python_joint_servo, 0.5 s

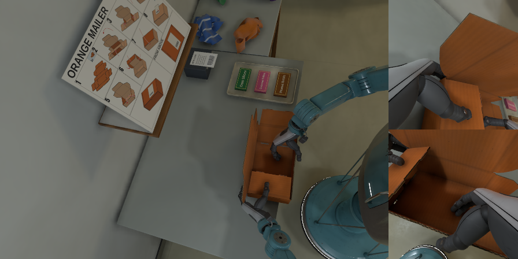R joints 25 25 -41 115 35 -84 65, 383 -52 817, -38 46 -80, 90 -1 -43, 65, tips 15 7 124, 21 87 125, 4 86 125. L joints 67 53 -103 102 129 7 42, 476 94 858, 1 -97 -22, -87 -12 48, 69, tips 17 -6 125, 21 -87 126, 5 -94 125. Torso joints 304. Base. Camera 437 335 1906, 28 -35 -89, -94 -28 -18
right.servo_j([0.443, 0.440, -0.722, 2.009, 0.617, -1.459, 1.137])
right.gripper.move(0.065)
right.move_thumb(0.015, 0.007, 0.124)
right.move_index(0.021, 0.087, 0.125)
right.move_middle(0.004, 0.086, 0.125)
left.servo_j([1.167, 0.918, -1.800, 1.786, 2.243, 0.119, 0.728])
left.gripper.move(0.069)
left.move_thumb(0.017, -0.006, 0.125)
left.move_index(0.021, -0.087, 0.126)
left.move_middle(0.005, -0.094, 0.125)
torso.move(0.304)
base.move(0.000, 0.000, 0.000)

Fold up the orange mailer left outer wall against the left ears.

right.servo_j([0.440, 0.436, -0.725, 1.973, 0.630, -1.452, 1.125])
right.gripper.move(0.076)
right.move_thumb(0.015, 0.009, 0.125)
right.move_middle(0.001, 0.111, 0.125)
left.servo_j([1.258, 0.844, -1.961, 1.761, 2.299, 0.320, 0.652])
left.gripper.move(0.075)
left.move_thumb(0.015, -0.002, 0.124)
left.move_index(0.021, -0.093, 0.126)
left.move_middle(0.004, -0.094, 0.125)
